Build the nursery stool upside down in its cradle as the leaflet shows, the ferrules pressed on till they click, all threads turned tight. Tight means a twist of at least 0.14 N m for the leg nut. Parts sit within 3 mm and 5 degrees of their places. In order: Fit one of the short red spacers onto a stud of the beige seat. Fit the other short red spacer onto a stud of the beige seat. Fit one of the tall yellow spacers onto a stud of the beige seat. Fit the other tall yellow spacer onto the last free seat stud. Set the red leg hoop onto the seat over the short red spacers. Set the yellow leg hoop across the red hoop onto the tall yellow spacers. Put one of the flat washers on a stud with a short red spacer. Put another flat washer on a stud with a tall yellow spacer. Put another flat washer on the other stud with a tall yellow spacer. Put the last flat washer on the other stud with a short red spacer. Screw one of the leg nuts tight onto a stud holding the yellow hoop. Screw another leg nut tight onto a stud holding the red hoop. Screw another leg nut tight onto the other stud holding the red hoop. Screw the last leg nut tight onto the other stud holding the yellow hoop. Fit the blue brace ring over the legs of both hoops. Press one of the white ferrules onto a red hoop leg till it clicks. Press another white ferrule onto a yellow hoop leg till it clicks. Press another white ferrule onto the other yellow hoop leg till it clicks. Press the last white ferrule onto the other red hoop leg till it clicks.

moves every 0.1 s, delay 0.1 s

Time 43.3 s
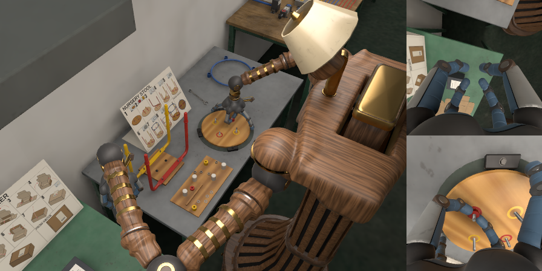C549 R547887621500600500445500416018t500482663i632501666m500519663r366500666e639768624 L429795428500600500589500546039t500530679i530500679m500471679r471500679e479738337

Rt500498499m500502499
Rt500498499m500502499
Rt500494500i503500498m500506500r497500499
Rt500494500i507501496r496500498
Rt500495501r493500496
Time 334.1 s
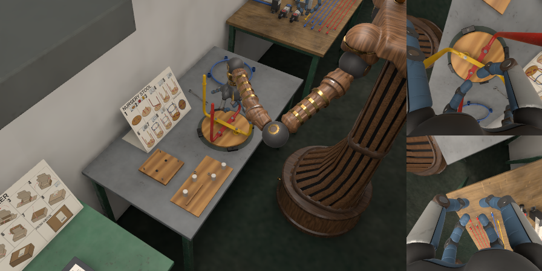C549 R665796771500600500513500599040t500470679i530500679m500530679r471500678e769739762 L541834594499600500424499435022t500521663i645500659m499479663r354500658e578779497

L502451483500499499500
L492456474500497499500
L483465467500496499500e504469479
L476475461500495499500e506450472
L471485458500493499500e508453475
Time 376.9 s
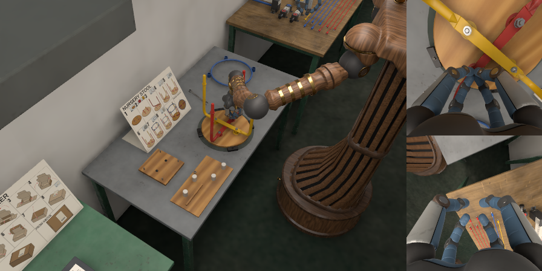C549 R665796771500600500513500599040t500470679i530500679m500530679r471500678e769739761 L546877621500600500440500420006t500513679i513500680m500487679r487500679e560767525

L501500499500451500500
L500499499500452500500
L500500499500452501500e510521498
L501500499500451501500
L501500500500451500500
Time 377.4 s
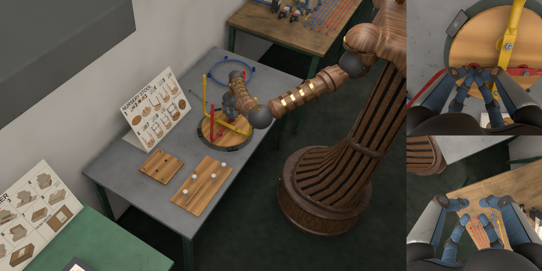C549 R665796771500600500513500599040t500470679i530500679m500530679r471500678e769739761 L546877621500600500530500405006t500513679i513500680m500487679r487500679e566779521

L500500499500451500500e513524501
L500500499500450500500
L501502499500463500500
L501506499500484500500
L500505499500510501500e495494503
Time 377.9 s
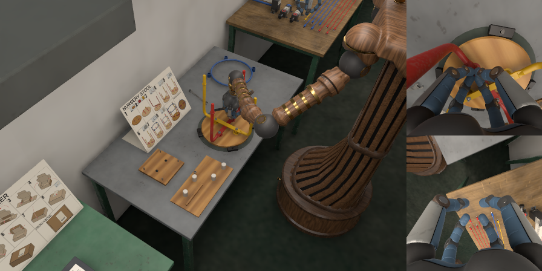C549 R665796771500600500513500599040t500470679i530500679m500530679r471500678e769739761 L547878621500600501594500465006t500513679i513500680m500487679r487500679e574793521

L500504499500535501500i499500499e486480503
L500504499500549500500i498500498r502500500e483475504
L500503498500553500500i497500498m501502499r504500499e484475505
L500503498500552500500t500498499i497501498m501502498r505499499
L500503498500551500500i496501498m501503498r505499498
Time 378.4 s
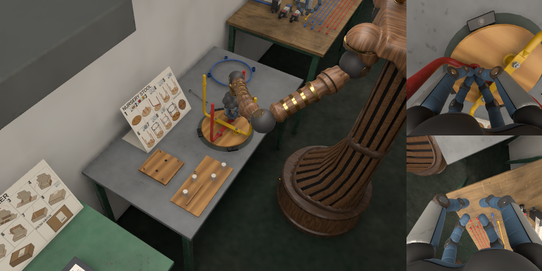C549 R666796771500600500513500599040t500470679i530500679m500530679r471500678e769739762 L547878621500600500555501416006t500513679i513500679m500487679r487501680e568783521

L500503499500551500500t500497499i495501499r505498497e487477509
L501503499500550499500
L501503498500550499500
L500503498500550500500e489479510
L500504499500550500500
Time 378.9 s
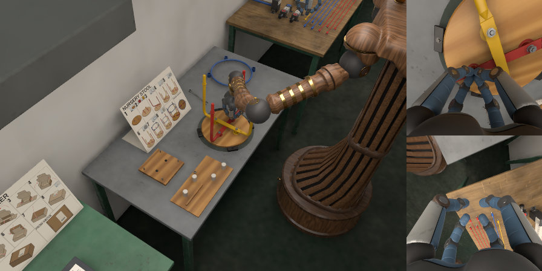C549 R666796771500600500513500599040t500470679i530500679m500530679r471500678e769739762 L547878621500600500463500407005t500512679i513500680m500487679r488500679e561771524

L501504499500550500500
L501503499500550500500t500500499i499501499m500501500r500501500e492483511
L500503498500550500500i498501498
L500503498500550499500t500500499i497501497m500502500r501501500
L500503498500550499500i496501496m500503500r503501499e494484512
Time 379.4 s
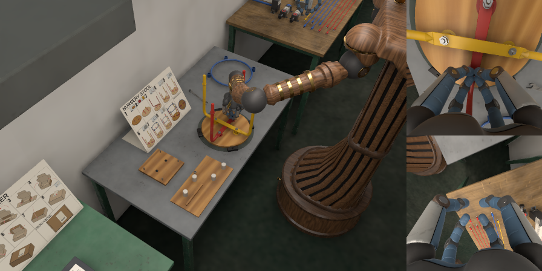C549 R665796771500600500513500599040t500470679i530500679m500530679r471500678e769739762 L547878621500600500403500475007t500513679i513500679m500487679r487500679e557760529

L500503498500550500500t500498500i495501497m500504500r504500498
L500503498500551500500t500497500i494501498m501504499r505499498
L500503498500550500500e495487512
L500503498501546500500
L500500498501529500500t500499499i500499501m501500498r501498499
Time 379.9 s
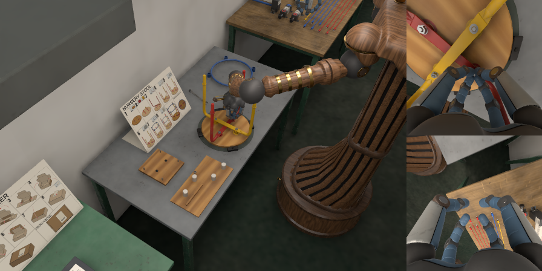C549 R666796771500600500513500599040t500470679i530500679m500530679r471500678e769739762 L547878621500600499423500564006t500513680i512500678m499487680r487501679e554751534

L500497498500507500500t500499498i501499502m502497499r502498498
L500497498500482500500t500498497m502496499
L500498499500463500500t500499498m501500499e502508496
L501499499500454500500t500500501i499501499m499502500r500501500
L501499499500452500500m499503500e504515494
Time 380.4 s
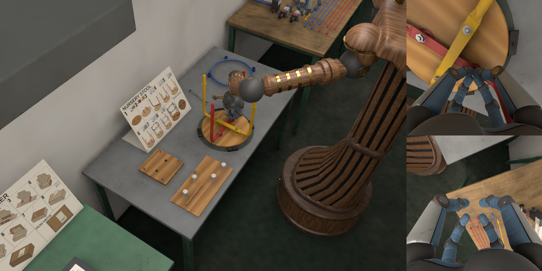C549 R665796771500600500513500599040t500470679i530500679m500530679r471500678e769739761 L546877621500600500421500561008t500512677i513499681m501484679r488499678e554750533

L500500499500451500500r500501501
L500500499500451500500i499500499e504515495
L500500499500452500500
L501500499500452500500
L501500499500451500500e506518495
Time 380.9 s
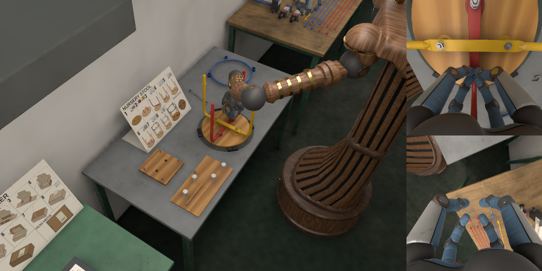C549 R665796771500600500513500599040t500470679i530500679m500530679r471500678e769739761 L546877621501600500404501472007t500513679i513500680m500486679r487500679e556759528

L501500499500451500500
L500499499500451501500
L500500499500451500500e508520496
L501500499500451500500
L500500499500452500500
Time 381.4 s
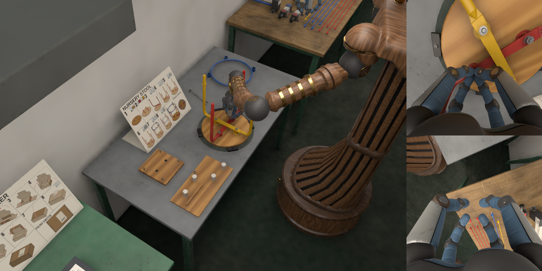C549 R665796771500600500513500599040t500470679i530500679m500530679r471500678e769739761 L547877621501600500467501405007t500513679i513500680m500486679r487500680e561769524

L501500499500452500500e509522498
L500500499500451500500
L501500499500451500500
L501500499499451500500e511522501
L501500499499450500500
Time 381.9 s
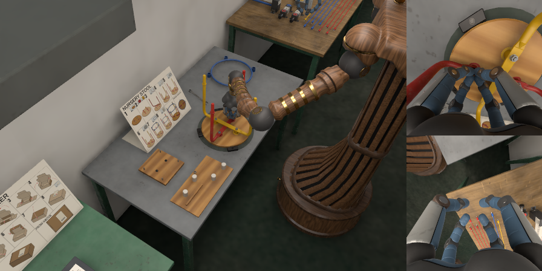C549 R665796771500600500513500599040t500470679i530500679m500530679r471500678e769739761 L547877621500600501558500418007t500513679i513500680m500486679r487500680e567782521

L500501499500456501500
L500504499500475501500
L500506499500500500500e499501504
L500504499500526500500e490486504
L500503499500544501500t500499499i498501499m500503499r501501499e485477504
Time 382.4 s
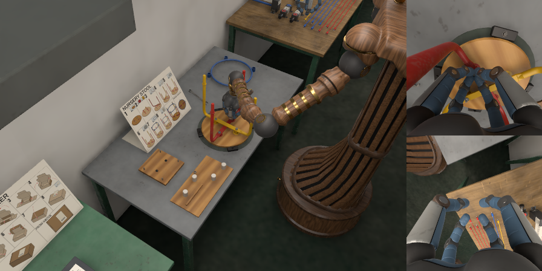C549 R666796771500600500513500599040t500470679i530500679m500530679r471500678e769739761 L547878621500600500593500463007t500513679i513500679m500486679r487500680e572790521

L500504499500551500500i497501498m500504499
L500503499500549500500t500498498i497502498m500505498r502500498
L500503498500531500500t500497499i496502498r503500498e491485504
L501503498500512500500t500496499m501505498r504499498
hold
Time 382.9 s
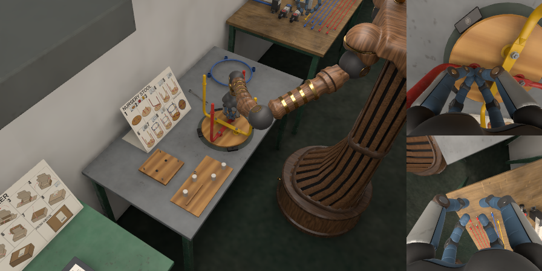C549 R665796771500600500513500599040t500470679i530500679m500530679r471500678e769739762 L546878621500600500540500408006t500513679i513500679m499488679r487501679e565779522

hold
L500503498500521499500
L500504499500542499500
L500504499500550500500e489479509
L501504498500550500500e489477509
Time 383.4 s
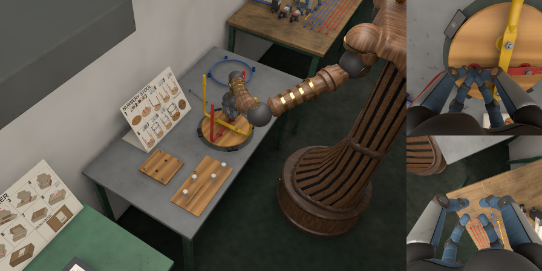C549 R666796771500600500513500599040t500470679i530500679m500530679r471500678e769739762 L546878621500600500508500400005t500512679i512500679m499488680r487500679e563775523

L501504498500550500500t500500499i500500501m501500499r501500500e490480510
L500503498500550500500e491482510
L500503498500550499500m502500498r501500501
L500503498500550499500i498501499m502502498r502500500
L500503498500550500500t500498500m502503498r503500500e493483511
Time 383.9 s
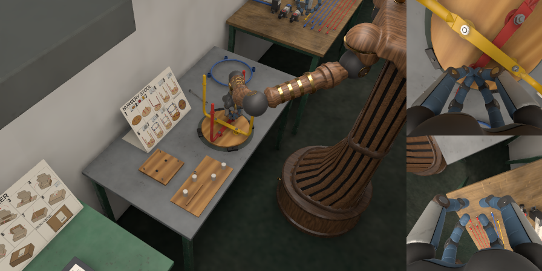C549 R666796771500600500513500599040t500470679i530500679m500530679r471500678e769739762 L547878621500600500424500435007t500513679i513499680m500486679r487500679e558763527

L501503498500550500500i496502498r504500498
L501503498500550500500
L500504498500550500500t500499500i498501499m499501501r501500498e494485513
L500503498500550499500t500499499i497501498
L501503498500550499500i496501498m498501501r502500497
